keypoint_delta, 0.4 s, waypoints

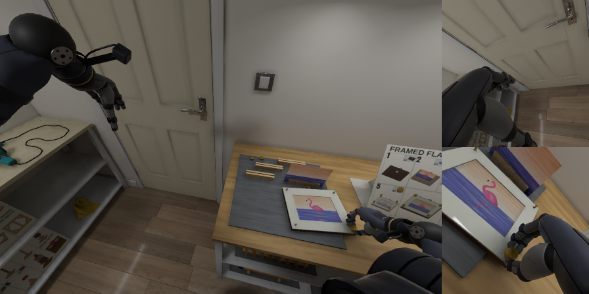R 504 642 262, -1 100 0, -7 0 100, 13, tips 15 33 124, 23 62 125, 6 60 125, -10 41 58, -22 41 52. L -295 245 412, 0 100 0, 29 0 -96, 96, tips 15 12 123, 21 -106 124, 4 -106 125, -13 -107 122, -28 -104 102. Base. Camera 686, 0 66 75, 100 0 0

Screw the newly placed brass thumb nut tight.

R498500502486500519518500481t502514495i499494498m500494497r499502498l500500500 L500501501 B500500500
